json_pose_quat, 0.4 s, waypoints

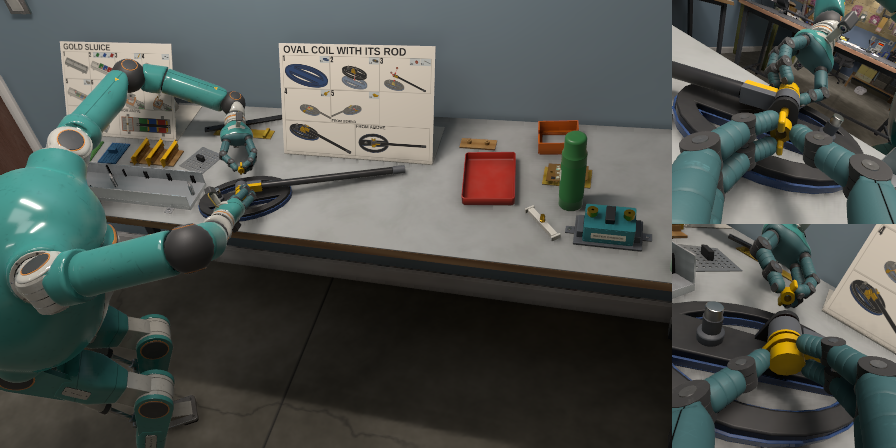R 477 125 52, 28 90 -33, 89 -12 44, 21, tips 0 -19 145, 12 18 147, -12 21 147. L 493 236 60, -8 -97 -22, -96 1 29, 7, tips 0 13 146, 12 -11 147, -12 -12 146. Base. Camera 635 -1314 1234, 4 72 -69, 97 -20 -16
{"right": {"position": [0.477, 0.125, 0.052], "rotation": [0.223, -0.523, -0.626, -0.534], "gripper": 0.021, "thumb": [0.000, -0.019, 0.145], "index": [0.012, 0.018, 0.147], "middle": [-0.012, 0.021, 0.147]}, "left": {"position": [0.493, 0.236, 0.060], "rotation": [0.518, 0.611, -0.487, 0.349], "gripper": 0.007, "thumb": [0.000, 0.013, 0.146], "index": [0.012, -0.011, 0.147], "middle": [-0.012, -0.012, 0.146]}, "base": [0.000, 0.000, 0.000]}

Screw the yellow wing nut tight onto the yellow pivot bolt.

{"right": {"position": [0.477, 0.126, 0.052], "gripper": 0.006, "thumb": [0.000, -0.010, 0.143], "index": [0.012, 0.011, 0.145], "middle": [-0.012, 0.013, 0.145]}, "left": {"position": [0.492, 0.227, 0.056], "rotation": [0.519, 0.596, -0.494, 0.363], "gripper": 0.000, "thumb": [0.000, 0.004, 0.142], "index": [0.012, -0.005, 0.144], "middle": [-0.012, -0.005, 0.143]}}
